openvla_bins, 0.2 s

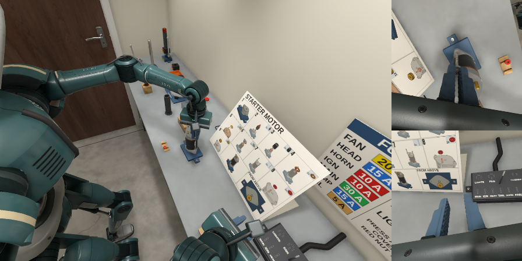R 126 239 438, 61 14 78, 58 60 -55, 24. L -1 21 716, -3 70 72, -97 -20 16, 7. Base. Camera 673, 3 -70 -71

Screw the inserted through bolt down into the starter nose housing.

128 128 128 128 128 128 56 128 128 128 125 185 187 0 128 128 128
